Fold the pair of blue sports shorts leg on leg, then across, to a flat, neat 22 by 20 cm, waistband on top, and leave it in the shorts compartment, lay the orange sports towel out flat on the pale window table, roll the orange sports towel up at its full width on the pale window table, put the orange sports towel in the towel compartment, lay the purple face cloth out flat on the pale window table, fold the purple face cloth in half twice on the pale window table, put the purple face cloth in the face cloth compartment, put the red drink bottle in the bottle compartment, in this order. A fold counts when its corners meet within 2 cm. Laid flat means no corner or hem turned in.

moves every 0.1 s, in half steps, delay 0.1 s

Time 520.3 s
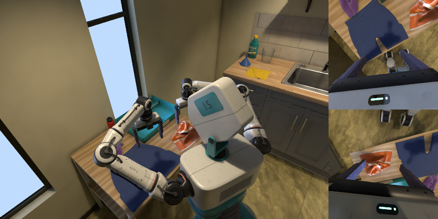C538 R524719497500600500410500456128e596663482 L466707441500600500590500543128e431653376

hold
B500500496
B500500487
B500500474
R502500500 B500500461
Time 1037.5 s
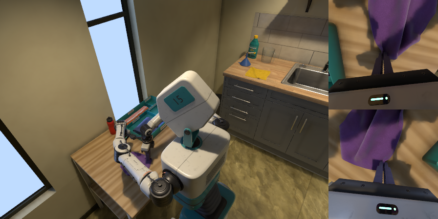C538 R453782470494600496520505598005e517688510 L409782487491600498464495407006e432700416

R499506496
hold
hold
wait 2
R500480500501504496500 L496484491501494496500
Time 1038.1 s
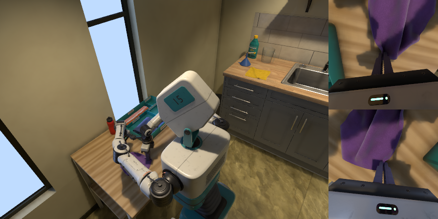C538 R453782470494600496520505598005e517688510 L409782486491600498464495407006e431700416

R502454500504508493500 L495458487502490492500
R500440500506508493500 L495444487502488490500
R501440502504506493500 L497442487502486490500
R501444504503496495500 L495446485504484493500
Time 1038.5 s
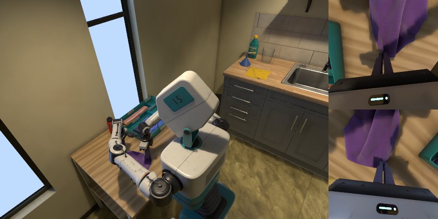C538 R454774470498600499524502597005e516683508 L408774484496600499470498405006e427696412

R501448506505486497500 L492448480503480495500e475464467
R500448510504480499500 L491448475503476497500
R499448514504476499500 L489446475504476499500
R496450518504476499500 L489448475504476499500
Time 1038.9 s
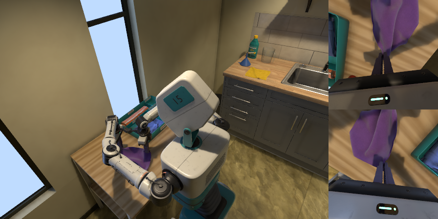C538 R454762471500600502516498599005e517677507 L407762480500600502484502401006e422688405

R493450521506476499500 L490450473504476499500
R493452521504474499500 L490452473504476499500
R491452521504474499500 L489452475504474499500e487468468
R489454520506476499500 L493454478504474499500
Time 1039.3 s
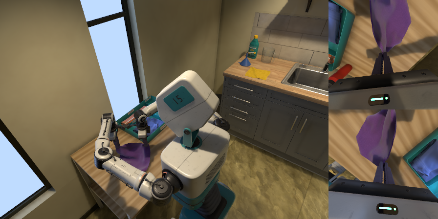C538 R453751475500600505497495600005e518672507 L404751474499600506503506400006e417682396

R490456518506476501500 L495456478504476501500
R487456520506476501500 L495456478504476501500
R487456522506476501500 L496456481506476501500
R484458523508476502500 L496458481506476501500
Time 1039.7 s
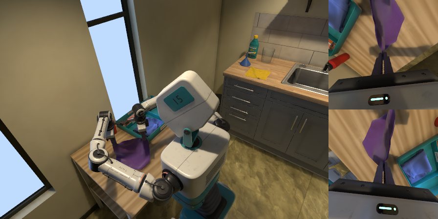C538 R450740480498600509478490597005e519668506 L403741469497600509522510403006e414676388

R482460523508476502500 L496460481504476501500
R480460524506476501500 L495460485504476501500e501474478
R480462524505476503500 L495464487506476501500
R480468524505476503495 L494466490506476501500
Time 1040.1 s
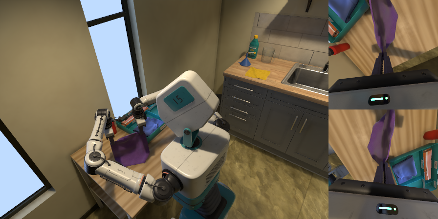C538 R446731485495599513460486591005e519665505 L402731465494599513540514409006e414670382

R478470526507476504500 L494468492505476503500
R473472527507476504500 L493472496505476503500
R471474526507476506500 L493474496505476503500
R469476528507478506500 L493476496505478505500
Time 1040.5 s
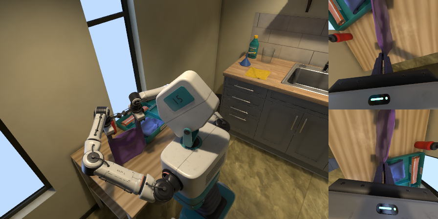C538 R441724491489598517445480581003e519664504 L400724463489598516556520419006e414667378

R467476529507478506500 L493478496505478505500
R465478529507476506500 L492480498505476505500
R467484529505478505500 L494482499505478505500e506484493
R479490520503486503500 L498490500503486503500e506486493
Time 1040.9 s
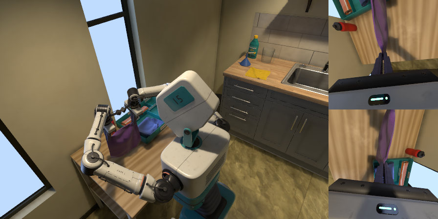C538 R434719497482597519432474569003e518663503 L399719463482597517568525431006e415664376

hold
hold
hold
hold
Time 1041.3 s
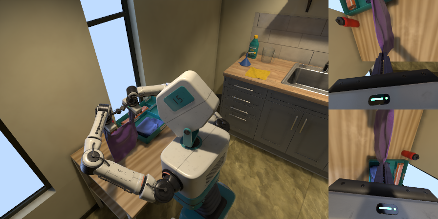C538 R431717499480596519428472564003e517664502 L398718462480596518572527436006e415662376

L500500500
hold
hold
hold
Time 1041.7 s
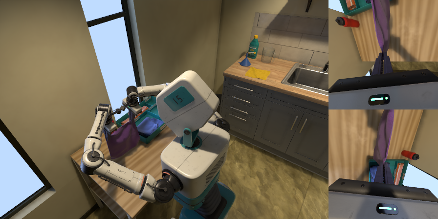C538 R431717499480596519428472564003e517664502 L398718462480596518572527436006e415662376

hold
hold
hold
hold
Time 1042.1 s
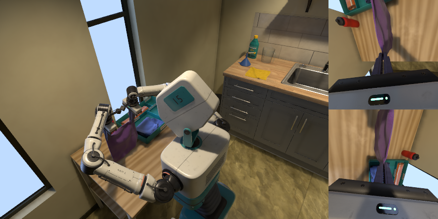C538 R431717499480596519428472564003e517664502 L398718462480596518572527436006e415662376

hold
hold
hold
hold
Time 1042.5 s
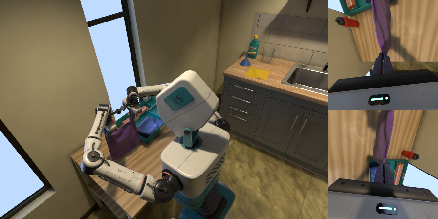C538 R431717499480596519428472564003e517664502 L398718462480596518572527436006e415662376

hold
hold
hold
hold
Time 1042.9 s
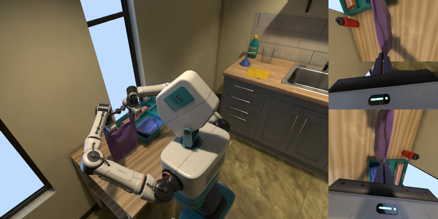C538 R431717499480596519428472564003e517664502 L398718462480596518572527436006e415662376

hold
hold
hold
hold
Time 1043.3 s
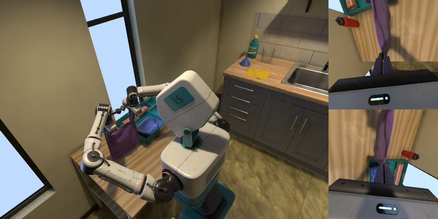C538 R431717499480596519428472564003e517664502 L398718462480596518572527436006e415662376

hold
hold
hold
hold
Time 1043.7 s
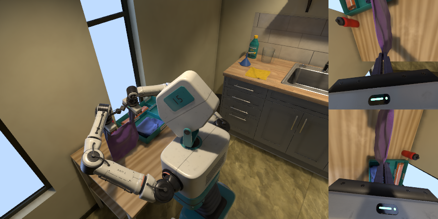C538 R431717499480596519428472564003e517664502 L398718462480596518572527436006e415662376

hold
hold
hold
hold
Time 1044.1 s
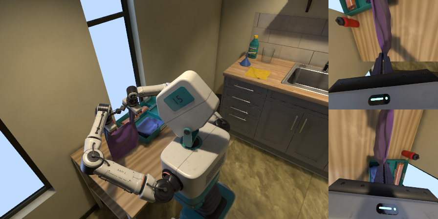C538 R431717499480596519428472564003e517664502 L398718462480596518572527436006e415662376

hold
R483500512503498503500 L483500510503500503500
R468502523504498507500 L466500523507500506500
R463504526504500507500 L461500528506500508500
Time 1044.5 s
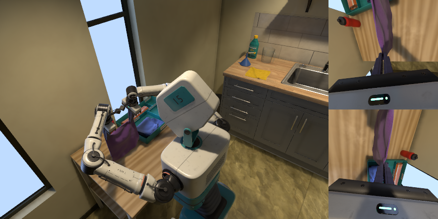C538 R429717501478596520428471563003e517664502 L396718464478596519572529437006e415662376

R465502529506500508500 L463500526506500508500
R465500527506498508500 L466500525506500508500
R466502525506500508500 L466502523506500508500
R465508527506500508500 L463506526506500508500
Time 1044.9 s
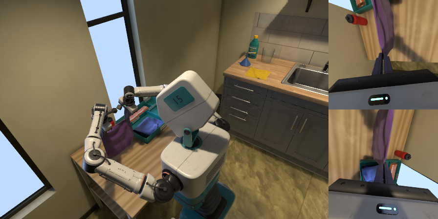C538 R421718507473594523430465562003e513666500 L388718470473593524570536438006e415664380

R465516527506500508500 L463512526507500506500e501508515
R468522523504500507500 L470520524505500505500e501508513
R476526517505500505500 L478528517505500505500
R492532506 L493534504
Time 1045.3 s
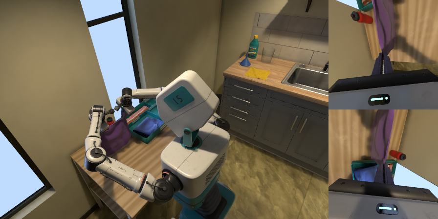C538 R414722512469591527432459561003e509669498 L381722475470591527568541439006e415667383

R506534491 L508536492500500500500
R516536485498500500500 L516534485
R521536482e515500516 L521534482
R523534481499500498500 L521534480499500498500
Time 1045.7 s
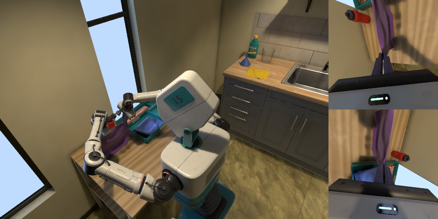C538 R415730511469591527432459561003e510672500 L382729473469591528568541440006e413670381

R523530479499500498500 L523532479
R525530479 L525530479499500498500
R525528479499498498500 L526528477e496498483
R526526475 L526526475499500498500
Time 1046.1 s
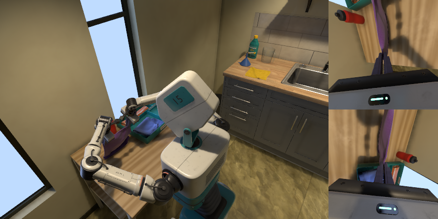C538 R421737506470592527431460561003e514672503 L388737469470592527569540439006e411672376

R528526476499500498500 L526524475499500498500
R528526476 L526528475
R528528478499500498500 L528528478499500498500
R526528475 L528526478
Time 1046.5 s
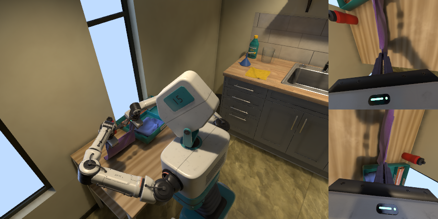C538 R427743501471592526431461561003e517673506 L394743463471592526569539439006e410672372

R526526477498500500500 L526526475498500500500
R526524477498500500500 L526526475498500500500
R526526475 L526526477
R526526477 L526526477e498500489
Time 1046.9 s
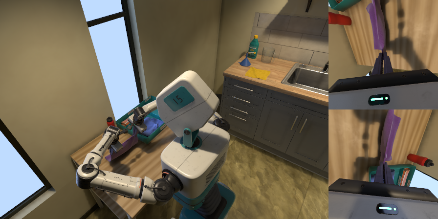C538 R433749495471593525431462561003e520674509 L399748458472592525569538439006e409673368

R526526477 L526526475
R528526476 L528526476
R528526476 L528526476
R526526477 L526526477
